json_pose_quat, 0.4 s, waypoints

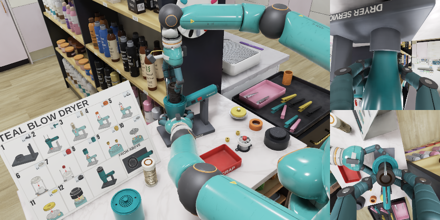R 570 -316 222, 2 0 -100, 74 -67 1, 31, tips 0 -25 145, 12 24 146, -12 24 146. L 573 -313 89, 50 -80 -34, 85 53 1, 50, tips 0 33 145, 12 -32 146, -12 -36 147. Base. Camera 197 410 735, 40 -69 -60, -89 -45 -8
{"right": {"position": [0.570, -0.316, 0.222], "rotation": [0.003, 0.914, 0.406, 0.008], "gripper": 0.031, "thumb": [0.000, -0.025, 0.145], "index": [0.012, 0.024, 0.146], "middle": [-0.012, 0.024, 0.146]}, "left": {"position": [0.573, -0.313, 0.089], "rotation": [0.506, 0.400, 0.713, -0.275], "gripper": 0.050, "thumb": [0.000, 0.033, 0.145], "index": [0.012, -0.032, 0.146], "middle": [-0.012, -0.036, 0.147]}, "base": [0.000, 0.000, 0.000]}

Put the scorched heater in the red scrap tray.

{"right": {"position": [0.571, -0.316, 0.265], "rotation": [0.002, 0.914, 0.406, 0.008], "gripper": 0.016, "thumb": [0.000, 0.015, 0.122], "index": [0.012, -0.009, 0.131], "middle": [-0.012, -0.008, 0.132]}, "left": {"position": [0.571, -0.312, 0.085], "rotation": [0.503, 0.399, 0.716, -0.276], "gripper": 0.035, "thumb": [0.000, -0.010, 0.124], "index": [0.012, 0.002, 0.135], "middle": [-0.012, 0.002, 0.134]}}
